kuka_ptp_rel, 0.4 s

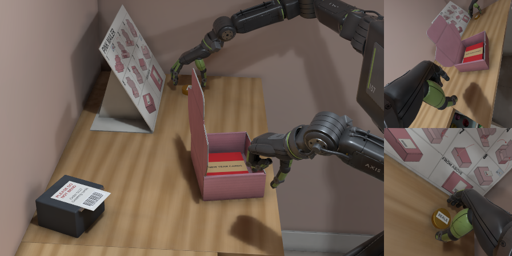R joints 105 79 -123 82 79 -36 26, 508 -553 37, 2 0 -100, 97 -25 2, 80, tips 15 -1 124, 21 94 125, 4 94 125, -13 95 121, -28 96 107. L joints 67 73 -57 110 107 -57 -25, 458 240 176, 12 -18 -98, -54 82 -22, 26, tips 15 -18 125, 15 -75 125, 6 -43 74, -10 -40 66, -21 -39 59. Torso joints 353. Base. Camera 783 1279 872, -14 -87 -48, -99 14 3

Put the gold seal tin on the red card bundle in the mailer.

R: PTP_REL {A1 -0.83, A2 -0.20, A3 -0.18, A4 0.87, A5 -1.74, A6 0.73, A7 2.26}
R: GRIP(79.9)
L: GRIP(26.4)
